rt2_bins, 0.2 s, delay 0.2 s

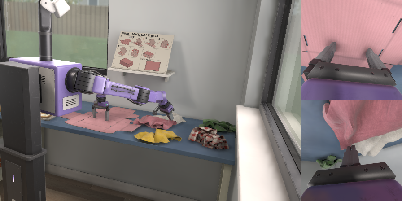R 732 -433 59, 55 -22 -80, 36 93 -1, 2. L 531 22 15, 0 0 -100, -9 100 0, 94. Base. Camera -895 -1071 629, 87 43 -25, 46 -89 7

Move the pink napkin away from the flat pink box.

0 138 116 127 123 117 128 242 128 128 128 128 128 128 0 128 128 128
